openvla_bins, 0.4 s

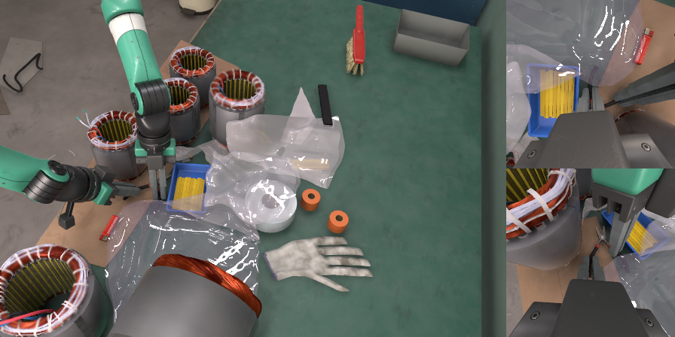R -273 48 979, 37 11 92, 76 54 -36, 6. L -213 56 980, -7 79 61, -99 3 -15, 5. Base. Camera 832, 6 -62 -78

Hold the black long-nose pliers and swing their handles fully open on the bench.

128 127 127 128 128 128 66 128 127 128 129 128 126 65 128 128 128
